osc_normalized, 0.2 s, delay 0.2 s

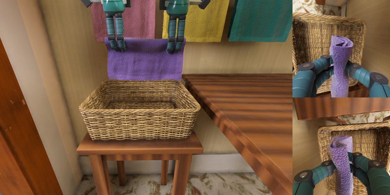R 645 -81 926, 28 -1 -96, -96 -2 -28, 4, tips 0 -11 143, 12 10 145, -12 10 145. L 640 83 931, 28 0 -96, 96 1 28, 3, tips 0 10 143, 12 -9 145, -12 -10 146. Base. Head 0 24. Camera 190 0 956, 91 0 -41, 0 -100 0

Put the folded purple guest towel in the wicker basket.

[0.095, 0.027, -0.111, -0.002, -0.055, 0.000, 1.00, 0.000, 0.000, 0.000, 0.000, 0.000, 0.000, 0.000, 0.000, 0.000, 0.099, 0.031, -0.109, 0.000, -0.056, -0.001, 1.00, 0.000, 0.000, 0.000, 0.000, 0.000, 0.000, 0.000, 0.000, 0.000, 0.000, 0.000, 0.000, 0.000, 0.000]
